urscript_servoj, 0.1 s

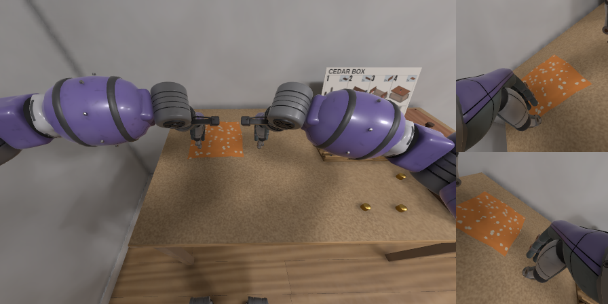R joints 94 42 -74 116 42 -86 70, 522 -103 165, 0 0 -100, 100 -1 0, 18, tips 15 30 125, 21 63 126, 4 63 125, -12 64 122. L joints 109 41 -93 116 48 -78 79, 522 93 165, 0 0 -100, -100 0 0, 18, tips 15 -30 124, 21 -63 125, 4 -63 126, -13 -64 121. Torso joints 442. Base. Head 0 49. Camera 160 0 523, 66 0 -75, 0 -100 0
servoj([1.6385, 0.7295, -1.2894, 2.0287, 0.7335, -1.4980, 1.2291]) # right
rq_move(208) # right
set_thumb([0.015, 0.030, 0.125]) # right
set_index([0.021, 0.063, 0.126]) # right
set_middle([0.004, 0.063, 0.125]) # right
set_ring([-0.012, 0.064, 0.122]) # right
servoj([1.9111, 0.7242, -1.6150, 2.0168, 0.8318, -1.3528, 1.3852]) # left
rq_move(208) # left
set_thumb([0.015, -0.030, 0.124]) # left
set_index([0.021, -0.063, 0.125]) # left
set_middle([0.004, -0.063, 0.126]) # left
set_ring([-0.013, -0.064, 0.121]) # left
set_torso([0.442])
set_base([0.000, 0.000, 0.0000])
set_head([0.0003, 0.8511])

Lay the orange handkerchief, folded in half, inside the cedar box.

servoj([1.6386, 0.7307, -1.2891, 2.0324, 0.7331, -1.4996, 1.2308]) # right
set_thumb([0.015, 0.030, 0.124]) # right
set_middle([0.004, 0.063, 0.124]) # right
servoj([1.9116, 0.7252, -1.6149, 2.0204, 0.8311, -1.3547, 1.3871]) # left
rq_move(207) # left
set_thumb([0.015, -0.030, 0.125]) # left
set_index([0.022, -0.062, 0.125]) # left
set_base([0.003, 0.018, -0.0016])
set_head([0.0021, 0.8514])
